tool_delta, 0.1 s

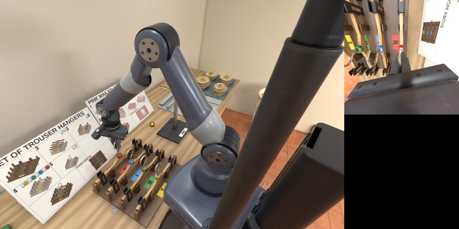R -234 610 548, 0 100 0, -98 0 22, 5. Base. Camera 776, 2 60 80, 100 -4 0

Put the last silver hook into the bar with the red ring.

R501500506500500500495
